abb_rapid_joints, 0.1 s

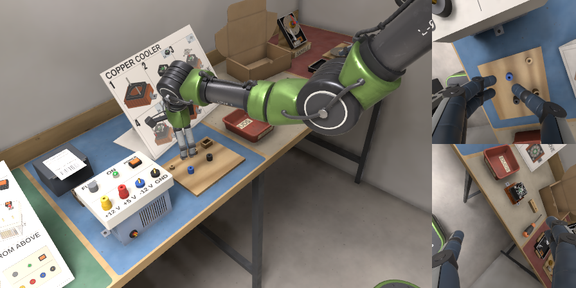R joints -14 -3 117 20 -113 31, 491 -79 217, 57 14 -81, 80 -30 51, 126, tips 0 -75 146, 12 74 147, -12 74 147. L joints 22 28 59 22 -59 138, 636 418 106, -10 2 -100, 97 -22 -10, 24, tips 0 21 146, 12 -20 146, -12 -21 146. Torso joints 826. Base. Camera -30 727 703, 66 -41 -63, -57 -82 -7
T_ROB_R: MoveAbsJ [-14.5,-2.7,116.5,19.9,-112.5,31.4], vmax, fine, tool0;
T_ROB_R: g_MoveTo 126.1;
T_ROB_R: Set_thumb [0.0,-74.9,145.6];
T_ROB_R: Set_index [11.5,73.7,146.7];
T_ROB_R: Set_middle [-11.5,73.7,146.7];
T_ROB_L: MoveAbsJ [22.3,27.7,59.1,22.3,-59.5,138.1], vmax, fine, tool0;
T_ROB_L: g_MoveTo 24.1;
T_ROB_L: Set_thumb [0.0,20.9,145.6];
T_ROB_L: Set_index [11.5,-20.2,146.4];
T_ROB_L: Set_middle [-11.5,-20.5,146.3];
Set_torso [825.7];
Set_base [0.0,0.0,0.0];

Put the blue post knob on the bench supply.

T_ROB_R: Set_index [11.5,73.6,146.8];
T_ROB_R: Set_middle [-11.5,73.6,146.8];
T_ROB_L: MoveAbsJ [21.0,27.4,52.6,22.2,-48.7,141.5], vmax, fine, tool0;
T_ROB_L: g_MoveTo 24.3;
T_ROB_L: Set_thumb [0.0,20.8,145.7];
T_ROB_L: Set_index [11.5,-20.9,146.4];
T_ROB_L: Set_middle [-11.5,-20.2,146.2];
Set_base [0.1,0.0,0.0];
